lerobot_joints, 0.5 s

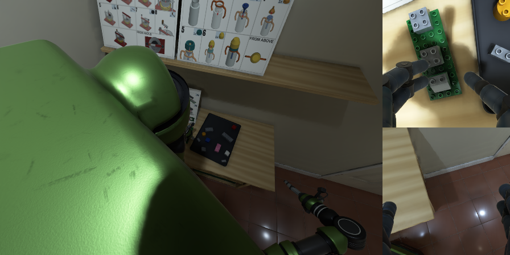R joints 12 6 98 49 -97 45, 597 -201 1055, 62 19 -76, 43 -90 13, 126, tips 0 -75 146, 12 74 147, -12 74 147. L joints 62 -14 103 32 -100 42, 289 462 918, 23 25 -94, 31 -93 -17, 45, tips 0 31 145, 12 -31 147, -12 -30 146. Torso joints 815. Base. Head 58 59. Camera 68 57 1805, 27 44 -86, 85 -53 0
{"right_j1.pos": 11.9, "right_j2.pos": 5.7, "right_j3.pos": 98.2, "right_j4.pos": 48.7, "right_j5.pos": -96.5, "right_j6.pos": 44.5, "right_grip.pos": 100, "right_thumb_x.pos": 0.0, "right_thumb_y.pos": -74.9, "right_thumb_z.pos": 145.6, "right_index_x.pos": 11.5, "right_index_y.pos": 73.7, "right_index_z.pos": 146.7, "right_middle_x.pos": -11.5, "right_middle_y.pos": 73.7, "right_middle_z.pos": 146.7, "left_j1.pos": 61.7, "left_j2.pos": -14.3, "left_j3.pos": 103.2, "left_j4.pos": 32.1, "left_j5.pos": -99.6, "left_j6.pos": 41.6, "left_grip.pos": 35, "left_thumb_x.pos": 0.0, "left_thumb_y.pos": 31.4, "left_thumb_z.pos": 145.2, "left_index_x.pos": 11.5, "left_index_y.pos": -30.8, "left_index_z.pos": 146.7, "left_middle_x.pos": -11.5, "left_middle_y.pos": -29.8, "left_middle_z.pos": 146.3, "t1.pos": 815.5, "forward.pos": 0.0, "left.pos": 0.0, "turn_left.pos": 0.0, "pan.pos": 58.3, "tilt.pos": 59.2}

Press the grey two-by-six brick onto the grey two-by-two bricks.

{"right_j1.pos": 11.9, "right_j2.pos": 5.7, "right_j3.pos": 98.2, "right_j4.pos": 48.7, "right_j5.pos": -96.5, "right_j6.pos": 44.5, "right_grip.pos": 100, "right_thumb_x.pos": 0.0, "right_thumb_y.pos": -74.8, "right_thumb_z.pos": 145.6, "right_index_x.pos": 11.5, "right_index_y.pos": 73.6, "right_index_z.pos": 146.8, "right_middle_x.pos": -11.5, "right_middle_y.pos": 73.6, "right_middle_z.pos": 146.8, "left_j1.pos": 49.1, "left_j2.pos": -15.6, "left_j3.pos": 106.0, "left_j4.pos": 15.8, "left_j5.pos": -99.9, "left_j6.pos": -7.0, "left_grip.pos": 36, "left_thumb_x.pos": 0.0, "left_thumb_y.pos": 31.1, "left_thumb_z.pos": 144.8, "left_index_x.pos": 11.5, "left_index_y.pos": -30.9, "left_index_z.pos": 146.7, "left_middle_x.pos": -11.5, "left_middle_y.pos": -30.2, "left_middle_z.pos": 146.4, "t1.pos": 815.5, "forward.pos": 0.1, "left.pos": 0.0, "turn_left.pos": 0.0, "pan.pos": 58.2, "tilt.pos": 59.2}
